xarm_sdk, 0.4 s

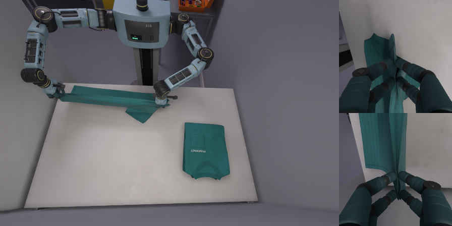R 439 -490 162, -19 1 -98, 98 -7 -19, 1, tips 18 -5 131, 19 12 132, -19 14 131, -19 -3 131. L 481 118 152, -19 1 -98, 98 -7 -19, 0, tips 19 7 132, 19 -10 132, -19 -8 132, -19 8 132. Base. Camera 984 83 1056, -43 9 -90, 2 100 9
right.set_servo_cartesian([438.5, -489.7, 162.2, -168.9, 0.0, 86.2])
right.set_gripper_position(7)
right.move_thumb(18.2, -4.7, 131.0)
right.move_index(18.6, 12.4, 132.1)
right.move_middle(-18.6, 14.1, 130.8)
right.move_ring(-18.6, -3.4, 130.7)
left.set_servo_cartesian([480.6, 118.3, 151.8, -168.9, -0.1, 86.1])
left.set_gripper_position(2)
left.move_thumb(18.6, 6.5, 131.5)
left.move_index(18.6, -9.9, 132.3)
left.move_middle(-18.6, -7.8, 132.2)
left.move_ring(-18.6, 8.5, 132.0)
base.move(0.0, 0.0, 0.0)

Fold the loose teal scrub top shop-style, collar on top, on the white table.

right.set_servo_cartesian([463.9, -491.7, 133.3, -168.3, -0.1, 85.7])
right.set_gripper_position(0)
right.move_thumb(18.2, 23.8, 111.6)
right.move_index(18.6, -30.9, 99.2)
right.move_middle(-18.6, -26.2, 102.5)
right.move_ring(-18.6, 33.1, 99.2)
left.set_servo_cartesian([508.3, 116.3, 119.8, -168.2, 0.1, 86.1])
left.set_gripper_position(0)
left.move_thumb(18.4, -23.6, 111.1)
left.move_index(18.6, 32.9, 98.5)
left.move_middle(-18.6, 33.6, 98.5)
left.move_ring(-18.6, -32.7, 98.5)
base.move(0.1, 0.0, 0.0)
